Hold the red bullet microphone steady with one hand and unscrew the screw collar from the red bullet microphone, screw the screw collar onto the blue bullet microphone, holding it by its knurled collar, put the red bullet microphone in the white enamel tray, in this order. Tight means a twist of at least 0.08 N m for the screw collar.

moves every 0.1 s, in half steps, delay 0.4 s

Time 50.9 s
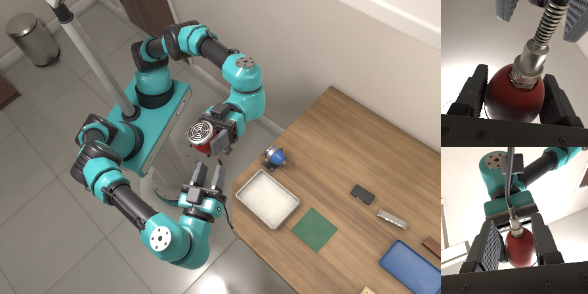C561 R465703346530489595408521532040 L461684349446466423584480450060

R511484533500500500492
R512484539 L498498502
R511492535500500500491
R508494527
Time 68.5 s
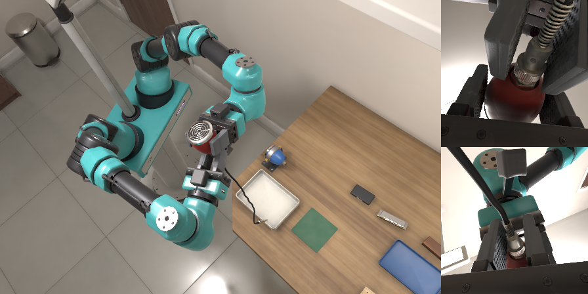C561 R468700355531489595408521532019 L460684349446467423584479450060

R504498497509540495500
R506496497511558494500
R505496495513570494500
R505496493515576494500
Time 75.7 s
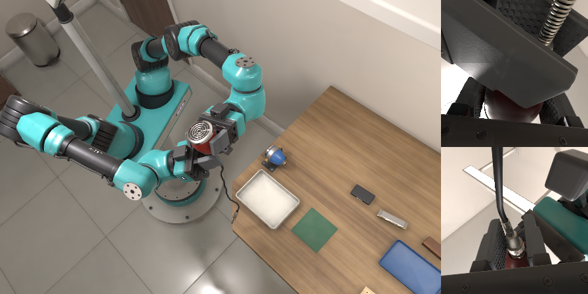C561 R470699352594467502501509600024 L461684349446467423584479450060

R495504509483414509500
R493504509485418508500
R493502507487426506500
R493502505488440504500
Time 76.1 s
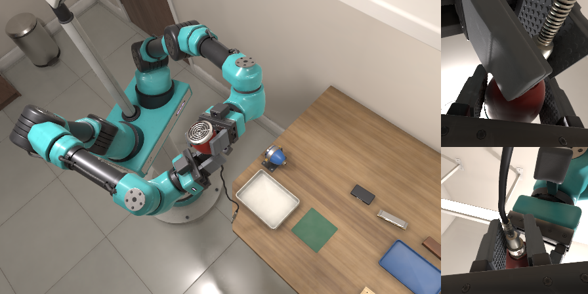C561 R470699353586472542461516591024 L460684349446467423584479450060

R495502505492462503500
R498500502498478500500
R500498502
hold
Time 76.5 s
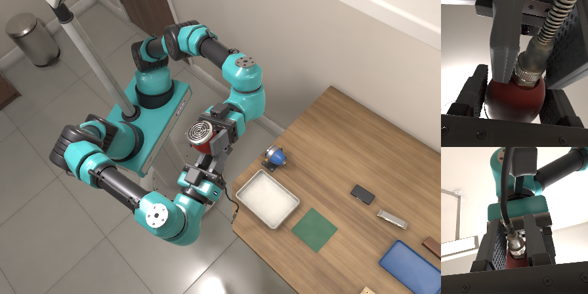C561 R468700355543486589413520545024 L461684349446467423584479450060

hold
R500500500500500500500
R500500500
R500500500500500500476
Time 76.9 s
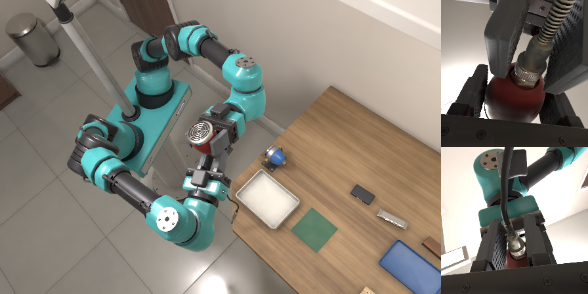C561 R468700355530489595408520532024 L461684349446467423584479450060

hold
hold
hold
R502498500502508498500
R504498497506526497500
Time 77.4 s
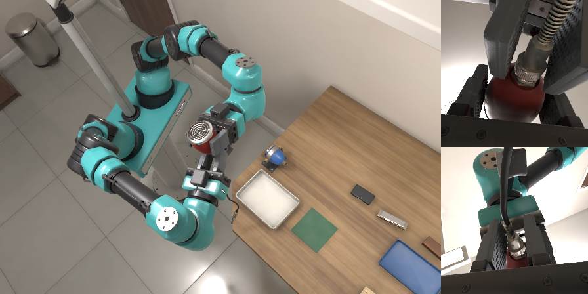C561 R468700355530489595408520532024 L461684349446467423584479450060

R504496497509546495500
R505496495511564494500
R505496493513572494500
R505496493515574494500
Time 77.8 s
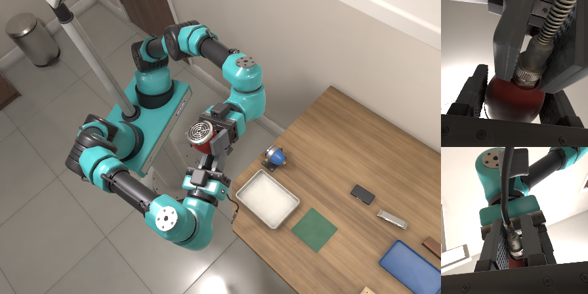C561 R468700355533488594408521534018 L461684349446467423584479450060

R505496491515576494500
R503496490515578494500
R503498490513572494500
R501498492514560496500
